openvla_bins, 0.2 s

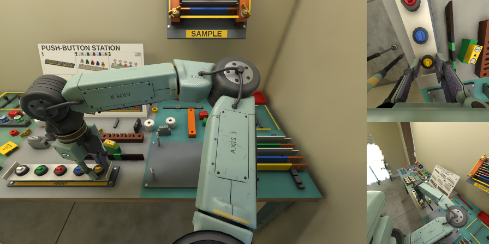R -254 133 478, 0 73 69, 24 -66 71, 35. Base. Camera 483, 0 -73 -69

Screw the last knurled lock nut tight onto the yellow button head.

128 126 126 128 98 100 95 128 128 128
